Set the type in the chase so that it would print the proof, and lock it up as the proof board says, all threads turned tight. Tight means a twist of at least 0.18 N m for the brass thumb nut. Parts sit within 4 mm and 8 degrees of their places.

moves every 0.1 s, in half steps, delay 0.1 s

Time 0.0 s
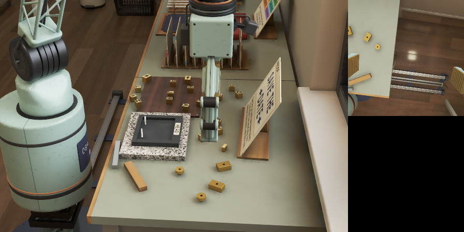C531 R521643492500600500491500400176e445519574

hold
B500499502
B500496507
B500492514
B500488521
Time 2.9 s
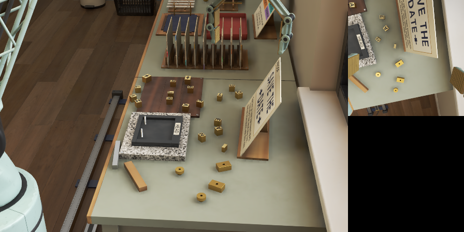C531 R546643587500600499592499460176e446519541

B466489557
B470491551
B474494545
B478496539
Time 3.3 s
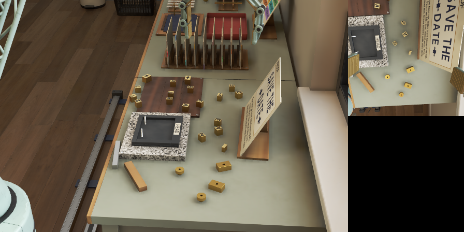C531 R528643600500600499597499476176e437519538

B482497533
B485498526
B489499519
B494499511
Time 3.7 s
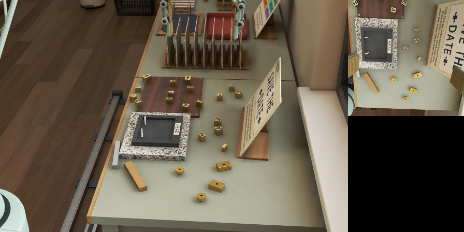C531 R519643605501600499599499483176e432519536

hold
hold
hold
hold
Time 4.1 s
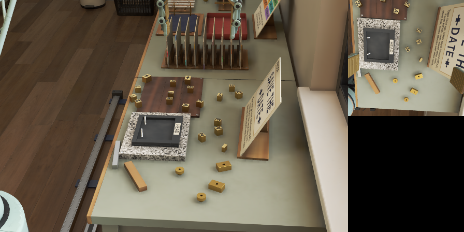C531 R519643605500600500599500484176e432519536

hold
hold
R502518500500506500491
R504538499500514500467
R508568499500524500500
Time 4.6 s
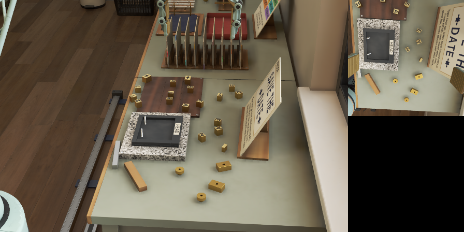C531 R519645605500600500598500480175e434519537

R510588499500532500460
R512604498500536500460
R512612496500540498460
R512614496502542498461
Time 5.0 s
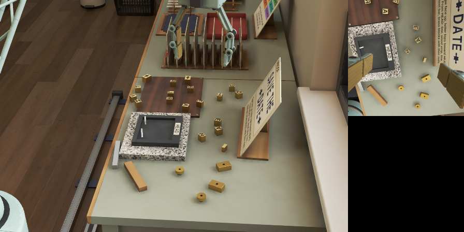C531 R522669605499600499588500453113e442525542

R512614498502540498460
R514614498502540498463
R512612498502540498460
R512606496502538498469
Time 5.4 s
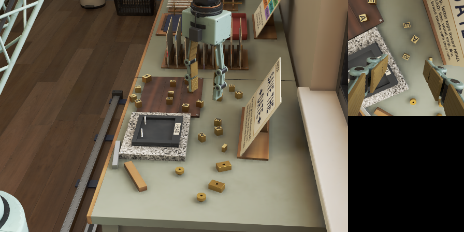C531 R524694604499600499570500428055e453534550

R510596497502534498475
R506570497502526498500
R504544499502516498500
R502518500
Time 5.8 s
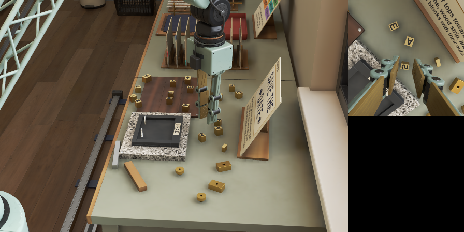C531 R526710604500600500554500416030e461541554

R502506500500502498500
hold
hold
R493512495
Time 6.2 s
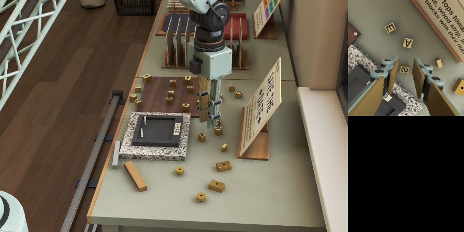C531 R526711604500600500553500415030e461541554

R485522492
R485532492
R487534492
R491534495
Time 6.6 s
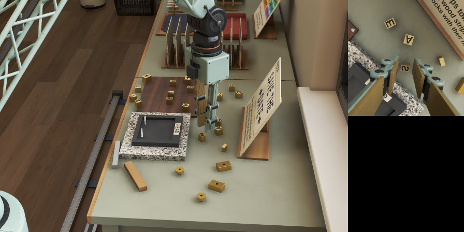C531 R523717602500600500553500415030e462543556

R498524498
R500512500
R500506500
hold
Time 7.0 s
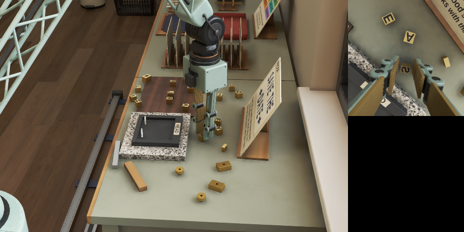C531 R523720602500600500553500415030e463544557

R500502500500502500482
hold
hold
hold
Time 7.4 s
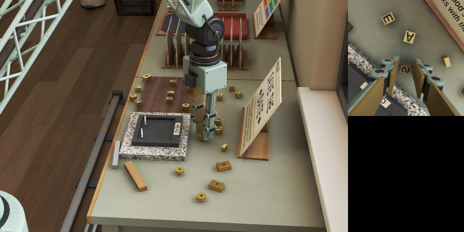C531 R523721602500600500552500415020e463544557

hold
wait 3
R500482500
R498464498500496500500
R487458496500488500500
